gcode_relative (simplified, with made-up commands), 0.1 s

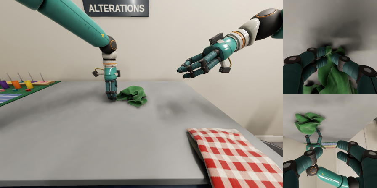R 523 -147 929, 1 84 -54, -100 0 0, 26, tips 0 -22 145, 12 21 147, -12 20 147. L 627 142 776, -5 0 -100, 100 1 -5, 6, tips 0 11 143, 12 -12 146, -12 -12 145. Base. Head 0 26. Camera 194 0 997, 90 0 -43, 0 -100 0

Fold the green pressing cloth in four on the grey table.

T1 G91 G1 X0.0 Y0.0 Z0.0 A0.0 B0.0 C0.0 S25.8
T2 G91 G1 X0.0 Y0.0 Z0.0 A0.0 B0.0 C0.0 S0.0
T2 M100 (thumb) 0.0 -4.1 -2.1
T2 M100 (index) 0.0 3.7 -1.8
T2 M100 (middle) 0.0 3.4 -1.3
